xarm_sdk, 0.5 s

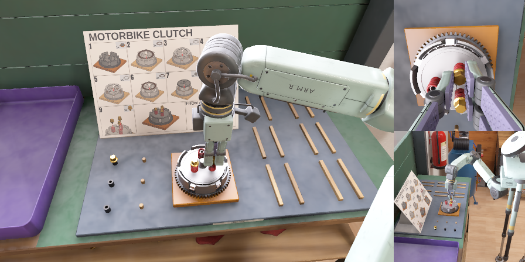R 596 105 119, 0 0 -100, -100 3 0, 13. Camera 225 178 590, 69 -7 -72, -9 -100 0
arm.set_servo_cartesian([595.8, 105.5, 118.7, -179.9, 0.2, -91.9])
arm.set_gripper_position(93)

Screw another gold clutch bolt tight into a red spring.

arm.set_servo_cartesian([595.7, 105.4, 118.9, -179.9, 0.0, -48.9])
arm.set_gripper_position(199)
